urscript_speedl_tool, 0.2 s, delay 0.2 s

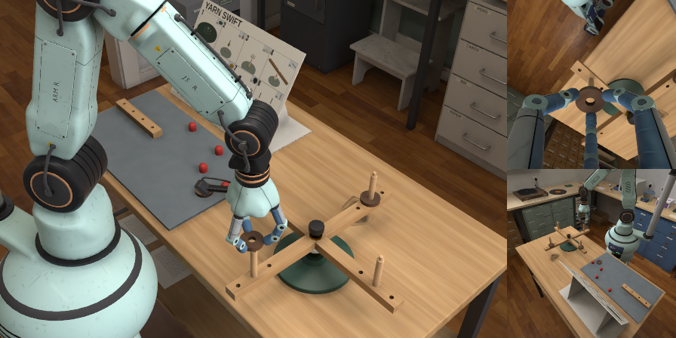R -6 841 779, 0 100 0, 62 0 79, 39, tips 0 -30 146, 23 14 145, -23 13 146. Base. Camera 1039, 0 65 76, 100 1 0

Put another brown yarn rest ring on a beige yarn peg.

speedl(in_tool([-0.003, 0.009, 0.053, 0.00, 0.00, 0.00]), a=5)
rq_move(211)
set_thumb([0.000, 0.000, 0.000])
set_index([0.000, 0.000, 0.000])
set_middle([0.000, 0.000, 0.000])
set_base([0.000, 0.000, 0.00])
